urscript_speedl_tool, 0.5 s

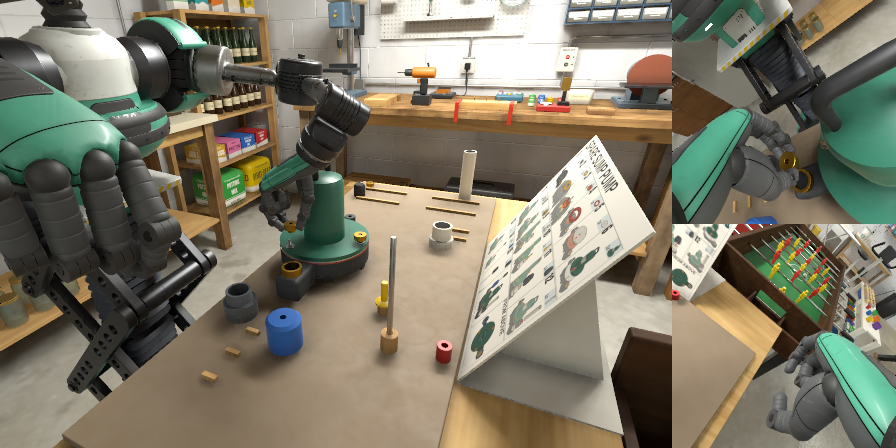R -147 130 202, 0 100 1, 94 0 -34, 14, tips 18 26 107, 17 68 108, 7 43 74, -10 41 66, -22 39 60. L -88 288 608, 1 100 -1, 96 -1 -28, 16, tips 15 -31 124, 24 -61 125, 7 -62 125, -10 -42 56, -22 -42 51. Base. Camera 1254, -1 43 90, 100 3 0

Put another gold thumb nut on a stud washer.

speedl(in_tool([0.000, 0.000, 0.000, 0.00, 0.00, 0.00]), a=5) # right
rq_move(217) # right
set_thumb([0.000, 0.000, 0.000]) # right
set_index([0.000, 0.000, 0.000]) # right
set_middle([0.000, 0.000, 0.000]) # right
set_ring([0.000, 0.000, 0.000]) # right
set_little([0.000, 0.000, 0.000]) # right
speedl(in_tool([0.071, -0.046, 0.039, 0.01, 0.01, 1.20]), a=5) # left
rq_move(253) # left
set_thumb([0.000, 0.000, 0.000]) # left
set_index([0.000, 0.000, 0.000]) # left
set_middle([0.000, 0.000, 0.000]) # left
set_ring([0.000, 0.000, 0.000]) # left
set_little([0.000, 0.000, 0.000]) # left
set_base([0.000, 0.000, 0.000])
